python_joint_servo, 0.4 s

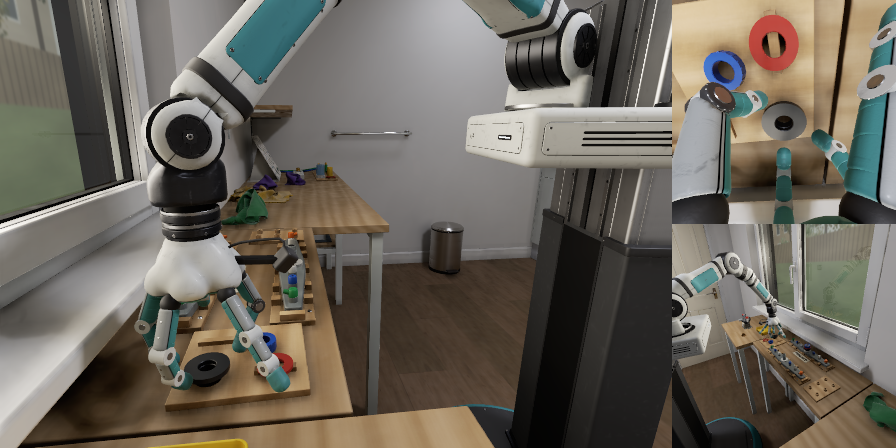R joints -36 61 77 0 42 -7, 566 374 43, 0 0 -100, 72 69 0, 64, tips 0 -40 147, 111 -36 131, 24 33 146, -24 32 147, -113 -37 129. Torso joints 768. Base. Camera 381 732 300, 8 -96 -25, -100 -9 0
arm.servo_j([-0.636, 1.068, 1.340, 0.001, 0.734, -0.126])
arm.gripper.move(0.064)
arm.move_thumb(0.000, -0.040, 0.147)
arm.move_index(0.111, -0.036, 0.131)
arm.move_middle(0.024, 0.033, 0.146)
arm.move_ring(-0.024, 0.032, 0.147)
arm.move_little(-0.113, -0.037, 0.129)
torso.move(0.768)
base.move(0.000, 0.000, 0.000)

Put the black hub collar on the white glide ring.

arm.servo_j([-0.636, 1.091, 1.332, 0.004, 0.715, -0.125])
arm.gripper.move(0.050)
arm.move_thumb(0.000, -0.032, 0.147)
arm.move_index(0.112, -0.036, 0.129)
arm.move_middle(0.021, 0.029, 0.146)
arm.move_ring(-0.018, 0.025, 0.147)
